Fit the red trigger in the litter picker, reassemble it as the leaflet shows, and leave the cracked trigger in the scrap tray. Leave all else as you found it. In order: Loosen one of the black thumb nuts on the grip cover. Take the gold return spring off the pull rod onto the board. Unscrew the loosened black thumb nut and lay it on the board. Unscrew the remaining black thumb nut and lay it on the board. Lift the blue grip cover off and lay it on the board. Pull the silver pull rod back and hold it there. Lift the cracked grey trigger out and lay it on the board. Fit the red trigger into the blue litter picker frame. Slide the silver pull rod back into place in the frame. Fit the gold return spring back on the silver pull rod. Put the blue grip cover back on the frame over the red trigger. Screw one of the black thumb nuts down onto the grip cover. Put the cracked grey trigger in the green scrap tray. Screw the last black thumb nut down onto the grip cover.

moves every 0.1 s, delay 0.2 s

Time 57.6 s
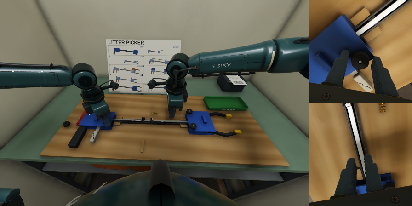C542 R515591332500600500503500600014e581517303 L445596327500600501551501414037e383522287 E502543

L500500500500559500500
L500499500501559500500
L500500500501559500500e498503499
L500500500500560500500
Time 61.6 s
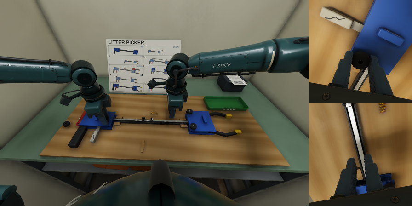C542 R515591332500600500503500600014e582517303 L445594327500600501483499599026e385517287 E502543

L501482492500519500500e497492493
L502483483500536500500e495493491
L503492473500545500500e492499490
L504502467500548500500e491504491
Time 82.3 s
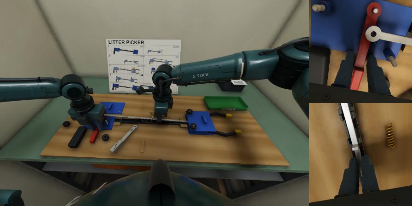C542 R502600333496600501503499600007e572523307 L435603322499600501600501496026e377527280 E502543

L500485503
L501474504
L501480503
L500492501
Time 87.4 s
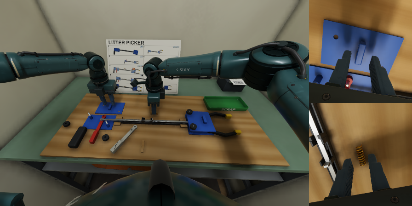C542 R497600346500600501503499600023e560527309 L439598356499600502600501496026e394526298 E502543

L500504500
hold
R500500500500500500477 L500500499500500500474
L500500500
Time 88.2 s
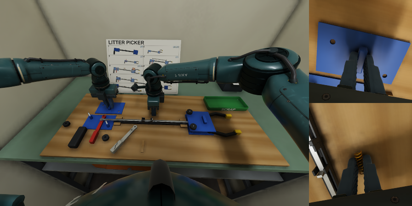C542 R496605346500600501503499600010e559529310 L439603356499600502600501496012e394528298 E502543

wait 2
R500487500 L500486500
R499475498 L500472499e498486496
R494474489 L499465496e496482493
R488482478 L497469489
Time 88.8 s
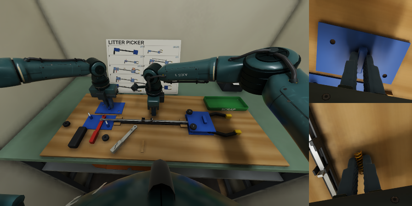C542 R496601346500600501503499600010e560526309 L439599356499600502600501496011e394525297 E502543

R483491470 L493478476
R483497468e492490499 L490488464
R489500479 L488496458
R496500492499501500500 L489501459
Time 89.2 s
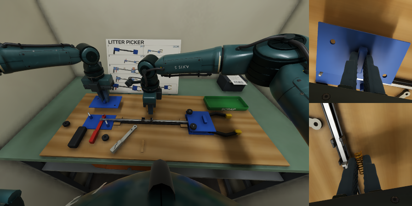C542 R491595336500600501503499600010e558521308 L437588348499600502600501496011e387521290 E502543

L492507470
L495509484
L498507493
L500503498
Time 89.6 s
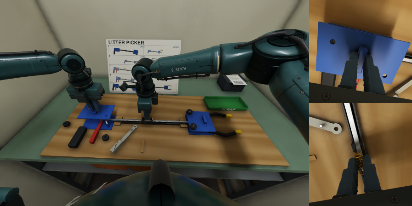C542 R489595333500600500504500600010e557521309 L433589334500600502600500496011e379523282 E502543

hold
hold
R499505500501500503500 L500501501
R498508499501500505500 L500503501
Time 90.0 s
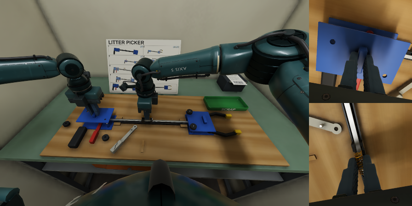C542 R489595333500600500504500600010e557521308 L433591333500600501600500496011e379523282 E502543

R501509500500500504500 L500506501
R502507500 L500507500
R502508500500500498500 L500505500
R501508500500500495500
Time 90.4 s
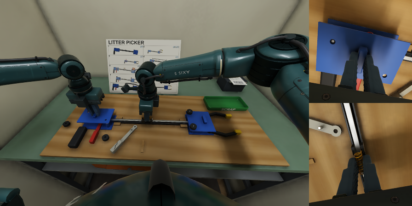C542 R489598333495600500504500600010e560523309 L433593333500600501600500496011e379524282 E502543

R500505500500500495500
hold
R500500500
hold
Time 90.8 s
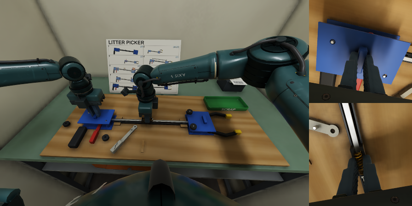C542 R489600333500600500504500600010e557524309 L433593333500600501600500496011e379524282 E502543

R500500500500500500513
hold
hold
hold
R501498499500500500515 L500501500
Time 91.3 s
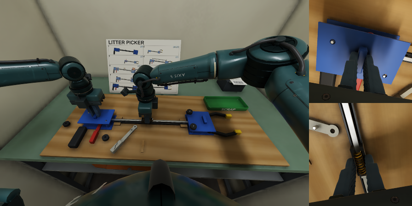C542 R489600333500600501504499600023e557524309 L433593333500600501600500496011e379524282 E502543

R507487495 L500507500e501499501
R514475490 L500513500e501501502
R526475481 L500510500e500503501
R537482473 Le500501500
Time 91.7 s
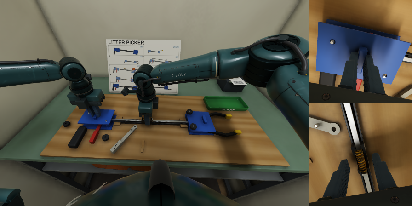C542 R490598332500600500504500600038e559522309 L433594333500600501600500496011e379524282 E502543

R542487469
R540488470 L500500500500500500515
R525493480499500500500
hold
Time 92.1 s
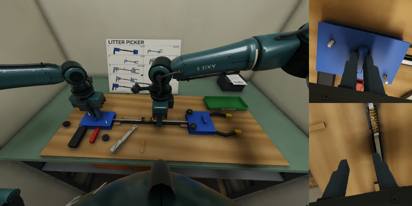C542 R506589320500600501504499600038e579514302 L433597333500600501600500496011e379524283 E502543

hold
R500501500
hold
hold
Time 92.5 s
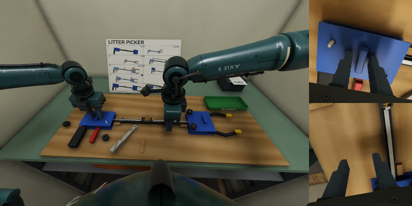C542 R510588317499600500504500600038e581513301 L433597333500600502600500496026e379524283 E502543

hold
L497484500500485500500
L490471499500469500523
L473474496500460500500
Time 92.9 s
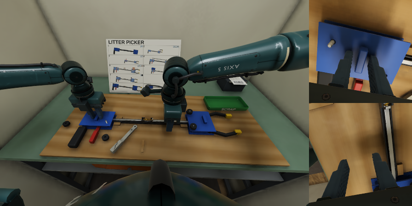C542 R510588317500600500504500600038e581513301 L432595333500600501600500504026e379524282 E502543

L456488494500459500500
L447497493500460500500e479509466
L446500493500461500500e481509465
L449504494500460500500
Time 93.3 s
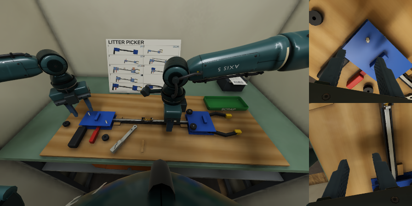C542 R510588317500600500504500600038e581513302 L417588331500600502581499559049e372525270 E502543

R500500500 L454510494499459500500
L471519496499460500500
L488524498500464500500
L497517500500478501500
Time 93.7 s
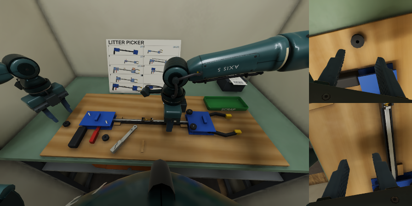C542 R510588317500600500504500600038e581513302 L399591328500600501541499591049e367529261 E502543

L500507500
hold
hold
L500507500500500500488
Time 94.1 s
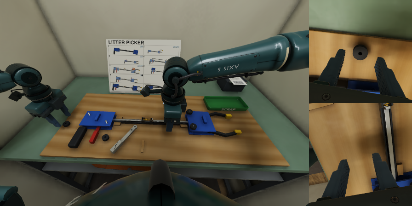C542 R510588317500600500504500600038e581513302 L398597328499600501515499599049e367531260 E502543

L500514500
L500518500
L500516500
L500510500
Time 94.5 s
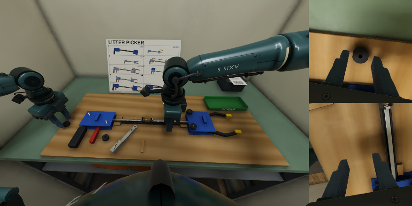C542 R510588317500600500504500600038e581513302 L398600328499600501515499599037e367532260 E502543

hold
hold
L500500500500500500463
hold
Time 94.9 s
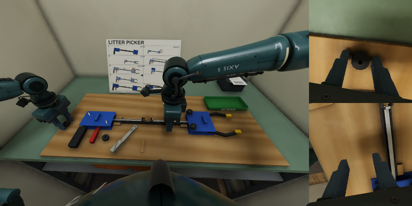C542 R510588317500600500504500600038e581513302 L398604328499600501515499599037e367532261 E502543

hold
hold
hold
hold
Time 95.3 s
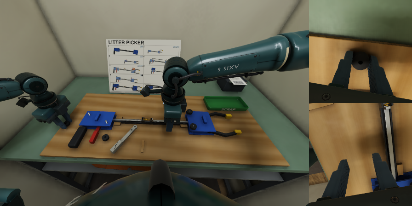C542 R510588317500600500504500600038e581513302 L398604328499600501515499599025e367532261 E502543

L500484500500492500500
L501469500500483500500
L507463502500477500500
L516468506500475500500
L530479512500476500500e510485522
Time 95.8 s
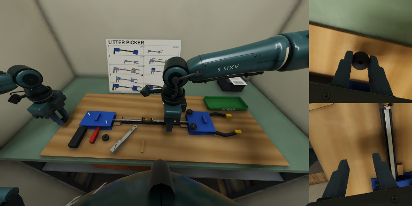C542 R510588317500600500504500600038e581513302 L398596328499600501499499600025e367532260 E502543

L541491516500478500500e515483531
L547498518500479500500e520485537
L545501517500481499500e521489535
L529501511500488499500e514493521
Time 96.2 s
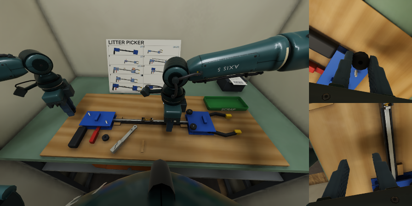C542 R510588317500600500504500600038e581513302 L412588334499600501466498594025e370526268 E502543

hold
L500500500
hold
L500501500
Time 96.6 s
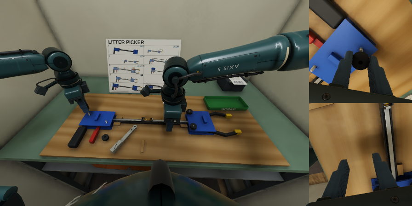C542 R510588317500600500504500600038e581513302 L421588337500600501452499588025e376523278 E502543

L500507500
L500513501
L500514501
L500510500
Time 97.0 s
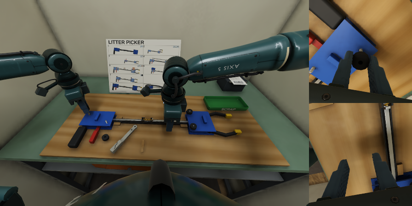C542 R510588317500600500504500600038e581513302 L421590338500600501453499588025e376523278 E502543

L500506499
L499502500
hold
hold
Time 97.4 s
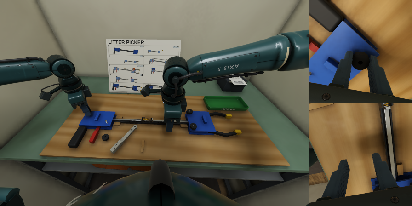C542 R510588317500600500504500600038e581513302 L422594338500600501453499588025e376525279 E502543

R480501497500486500500 L500505500
R460502495499472501500e464503513 L500509500500503500500
R449503493499466501500 L500508500500524500500
R450503493499467501500 L500503500501546500500
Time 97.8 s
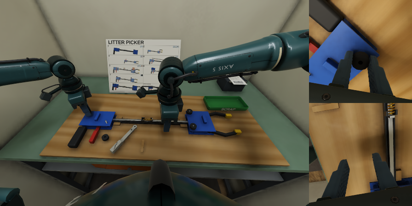C542 R505588316500600500490500600038e578514303 L421595338500600501453499588025e376525279 E502543

R451503493499467501500 L500501499500557500500e500501500
R451503494499466502500 L500501500500560500500
R450504493500464503500 L500501500500561500500
R453506494500465502500 L500501500500560500500e500501500
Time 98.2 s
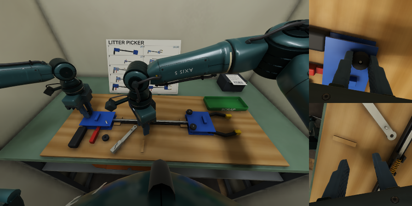C542 R484589313499600498444501583038e559517308 L421596338500600501516499599025e376526279 E502543

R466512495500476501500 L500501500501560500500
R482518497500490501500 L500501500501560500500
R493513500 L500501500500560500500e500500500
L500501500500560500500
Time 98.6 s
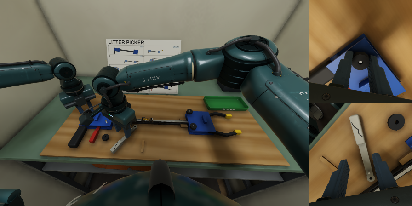C542 R467593310499600497416500554038e542523308 L421596338500600502586500551025e376526279 E502543

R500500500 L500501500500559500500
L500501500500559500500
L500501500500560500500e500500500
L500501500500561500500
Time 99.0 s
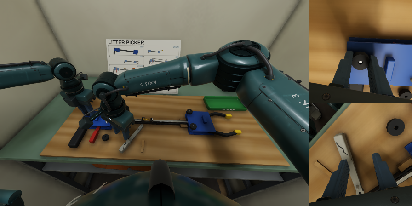C542 R466596310498600497415500553038e540526308 L421596338500600501595501468025e376527279 E502543

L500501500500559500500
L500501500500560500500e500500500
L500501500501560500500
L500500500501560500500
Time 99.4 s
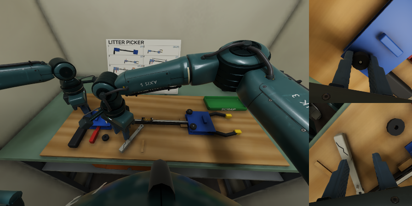C542 R466595310498600497416500554038e540525308 L421596338500600501526501403025e376528279 E502543

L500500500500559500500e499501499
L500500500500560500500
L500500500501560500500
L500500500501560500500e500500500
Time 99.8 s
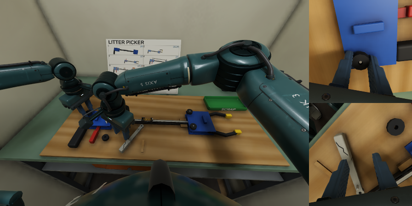C542 R466595310498600497416500554038e540525308 L421596338500600501443501418025e376528279 E502543

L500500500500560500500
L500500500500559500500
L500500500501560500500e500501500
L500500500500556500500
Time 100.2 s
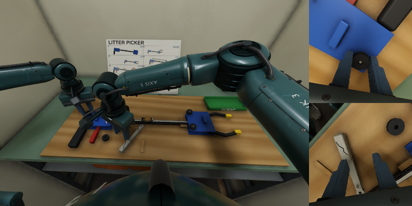C542 R466596311498600497416500554038e540526308 L421596338499600501400500491025e376529279 E502543

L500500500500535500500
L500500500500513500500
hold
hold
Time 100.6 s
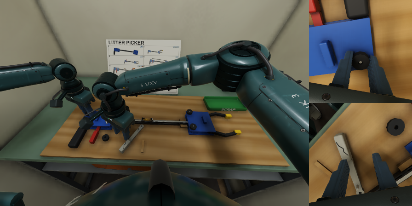C542 R466596310498600497416500554038e540526308 L421597338499600501410499543025e376529279 E502543

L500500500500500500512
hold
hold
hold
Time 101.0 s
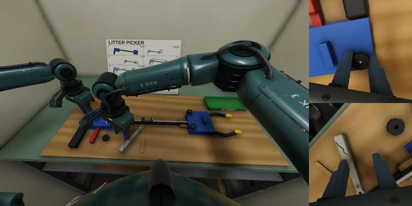C542 R466596310498600497416500554038e540526308 L421597338499600501410499543035e376529279 E502543

R502500500500499500500 L500500500500496500500
R515500501500498500500 L500500500500477500500
R527500502500497500500 L500500500500455500500e500496499
R522500502 L500500500500443500500
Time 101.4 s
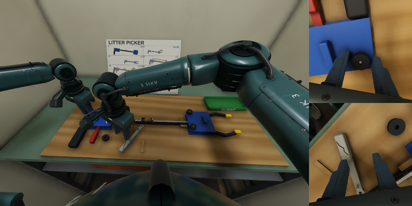C542 R467596310498600497415500553038e541526308 L421597338500600501408499538037e376529279 E502543

R508500501500499500500 L501500500500442500500
L500500500500442500500
L500500500500441500500e500498500
L500500500500441500500
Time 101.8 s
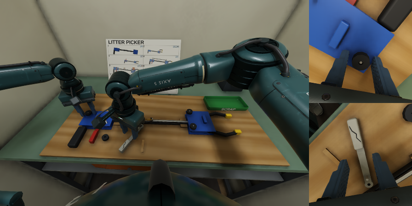C542 R474595311498600497414499551038e548525309 L422596338499600501408500460037e376528279 E502543

L500500500500441500500
L500500500500441500500e501498501
L500500500500441500500
L500500500500441500500
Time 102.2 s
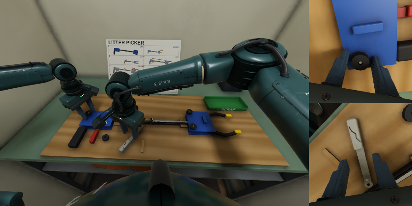C542 R474596311498600497414500551038e548525309 L421596338499600501481501402037e376528279 E502543

L500501500500442500500e501498501
L500500500500441500500
L500499500500442499500
L500500500500441499500e499498498
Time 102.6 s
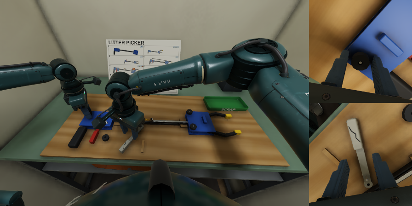C542 R474596311498600497414500551038e548525309 L421597338499600502553502415037e376528279 E502543

L500500500500441500500
L500500500500442500500
L500500500500441500500e501498501
L500500500500441500500
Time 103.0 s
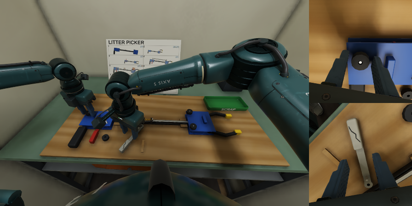C542 R474596311498600497414500551038e548525309 L421596338499600502599501484037e376527279 E502543

L500500500500442500500
L500501499500442499500e500497499
L500500500500445499463
L500499500500465500500
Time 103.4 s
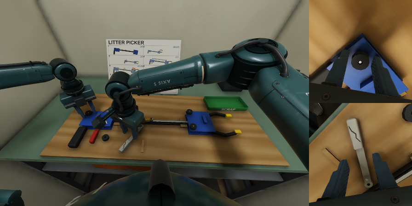C542 R474596311498600497414500551038e548525309 L421596338499600501577500564037e376527279 E502543

L500500500500487500500
hold
L500500500500504500500
L500500500500524500500
